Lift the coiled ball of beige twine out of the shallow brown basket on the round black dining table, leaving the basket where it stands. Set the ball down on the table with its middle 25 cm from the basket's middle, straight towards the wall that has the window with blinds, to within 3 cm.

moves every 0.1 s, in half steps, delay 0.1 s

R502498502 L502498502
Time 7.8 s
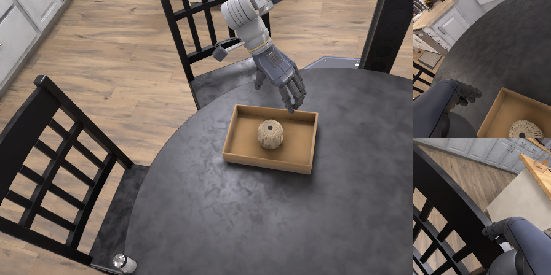C556 R510657550496600495445502583096t515488623i521606624m504606625r487607622l472604602e587653513 L515669382500600500432500573096t515512623i521394624m504394625r487393622l472396602e511658468

L505508503497504507500
L509524505492510515500
L511532506487516520500
L511530506485518524500
L511528506486518526500
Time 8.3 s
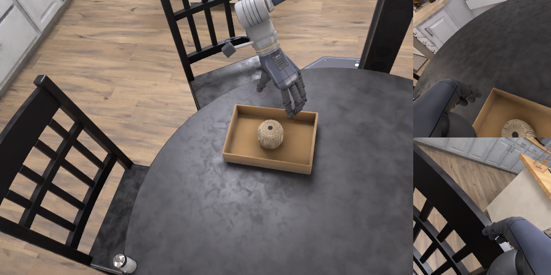C556 R510657550496600495445502583096t515488623i521606624m504606625r487607622l472604602e587653513 L516676383485599493440496580096t515512623i521394624m504394625r487393622l472396602e512665475

L511526504486518526500
L509526505483518525500
L509526505483518525500
L511526504486518526500
L511528504486518526500
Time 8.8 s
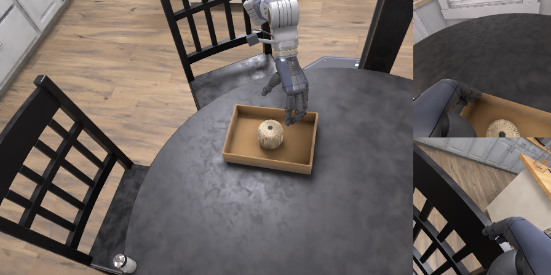C556 R510657550496600495445502583096t515488623i521606624m504606625r487607622l472604602e587653513 L517683383460590485456496590096t515512623i521394624m504394625r487393622l472396602e517675482

L511530504486518526500
L511532504486518526500
L510532502487514522500
L509532503489510518500
R502500502 L505522503494506511500e520522513
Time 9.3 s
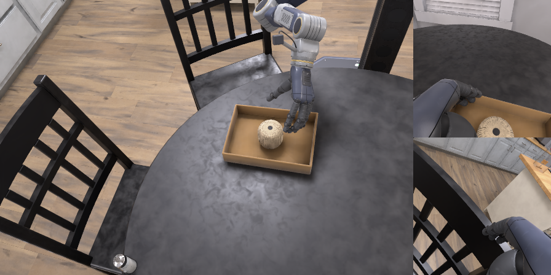C556 R510657550496600495445502583096t515488623i521606624m504606625r487607622l472604602e587653513 L518692384439577481470500595096t515512623i521394624m504394625r487393622l472396602e526687487

L503508504e505504505
Le498498502
hold
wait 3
L504498501
hold
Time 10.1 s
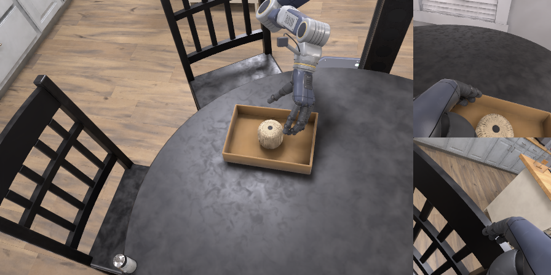C556 R510657550496600495445502583096t515488623i521606624m504606625r487607622l472604602e587653513 L518693384438576481471500596096t515512623i521394624m504394625r487393622l472396602e526687488

hold
L502500502t500499500i500501500m500501500r500501500
L496512499t500497501r500503500l500502501
L485526496t500486503i500508502m500506500r500506500l500504502
L481540493498502500500t500496501i500504501m500501500
L479548493t500490502i500507502m500502501
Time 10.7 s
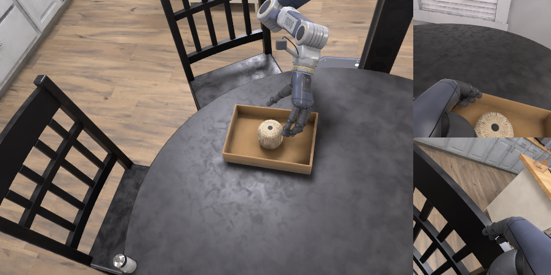C556 R510657550496600495445502583096t515488623i521606624m504606625r487607622l472604602e587653513 L516697383438576482471500596091t515504625i521399625m504397625r488398622l472399604e528689489

L481548495t500504499i500499500m500502500l500501501
L485540496t500499499i500503500m500504500r500504500l500499500
L492532499i500502499m500510500r500505500l500505503
L498522500t500497499m500505500r500505500l500504502
L500510500t500496500i500503500m500504500r500505500
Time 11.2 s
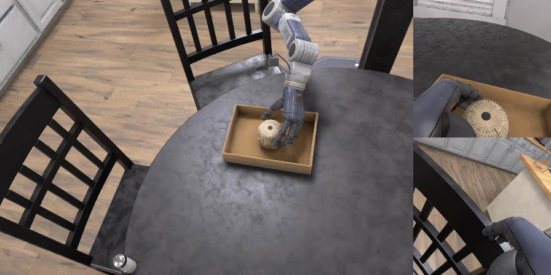C556 R510657550496600495445502583096t515488623i521606624m504606625r487607622l472604602e587653513 L512709382437576481472500596083t515502624i521404626m504404626r488403621l472402606e532693492

Li500501500l501503501
Lt500487501i500507501m500504500
Lt500495500i500504500m500505500r500505500
Lr500505500l500506502
Lt500497500m500501500
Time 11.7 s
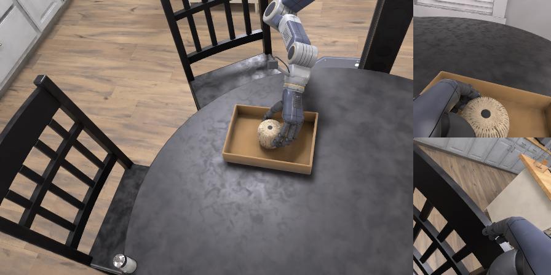C556 R510657550496600495445502583096t515488623i521606624m504606625r487607622l472604602e587653513 L512710382438576481472500596070t515494625i521409626m504409626r488411621l473407608e532693492

Lt501478499i500508501m500504500r500501500l500503501
Lt502463494i500517500m500508499
Lt503461491i499520499m500512498
Lt503462490i499524498m500516498r500501500
Lt503462490i499526498m500518498r500507500l500503501
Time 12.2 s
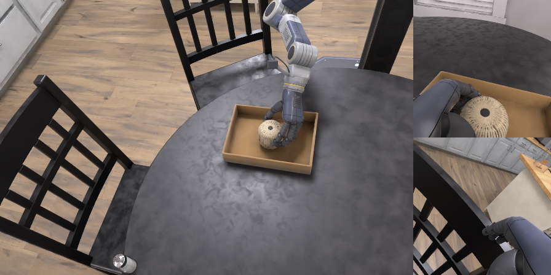C556 R510657550496600495445502583096t515488623i521606624m504606625r487607622l472604602e587653513 L512710382438576481472500596065t516488625i521409626m504407625r488411621l473410609e532693492

Lm501518498
Lt502462490
hold
L502496502
L502486502
L502470500
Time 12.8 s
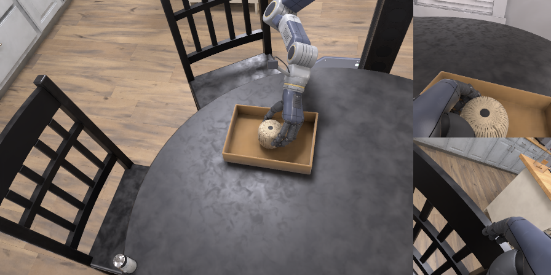C556 R510657550496600495445502583096t515488623i521606624m504606625r487607622l472604602e587653513 L512709382438576482472500596065t516489625i521410626m504408625r487414622l473413610e532692492

L502454498
L501444496
L501442490e466468477
L500448486
L498460484
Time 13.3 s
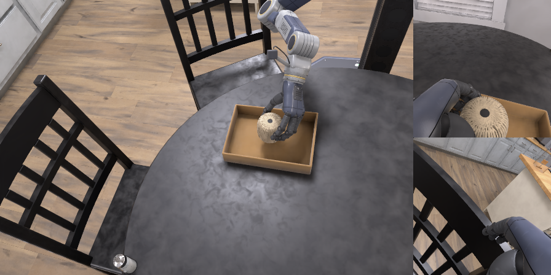C556 R510657550496600495445502583096t515488623i521606624m504606625r487607622l472604602e587653513 L511697380437576481472500596065t516489625i521410626m504409625r487414622l473413610e525686486

L498474486
L499486494
L502494500
L502496502
hold
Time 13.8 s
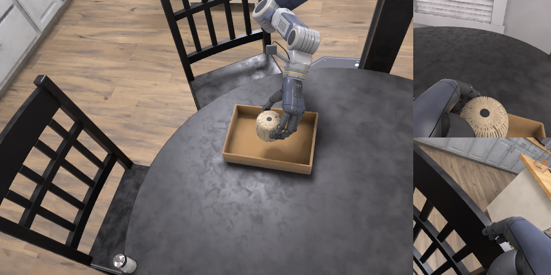C556 R510657550496600495445502583096t515488623i521606624m504606625r487607622l472604602e587653513 L510692378438576482472500596065t516489625i521410626m504409625r487414622l473413610e523683483

L502498498t501461490m501516498r501505500
L497498480500498500500
L492496457
L486496431498496502500
L479498412499494504500
L477498402499494504500
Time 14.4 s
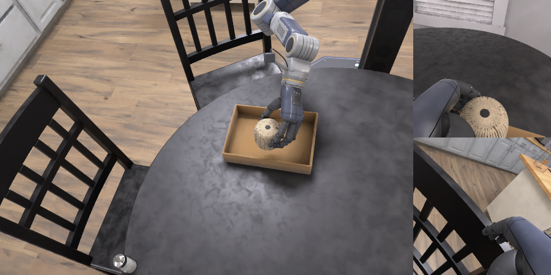C556 R510657550496600495445502583096t515488623i521606624m504606625r487607622l472604602e587653513 L507692366437575480470500595065t515489625i521410626m504408625r488414622l473413610e520679472

L477496400498494502500
L477496400498492502500e498458421
L475500401499492504500e505458422
L475510403497492505500e515464423
L478524408496492503500
